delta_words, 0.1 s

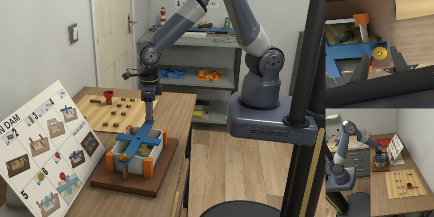R -46 521 1083, 0 100 0, 4 0 100, 44. Base. Camera 1492, 0 42 91, 100 -1 0

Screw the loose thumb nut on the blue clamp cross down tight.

R down 11 tipaway 0 B500500500
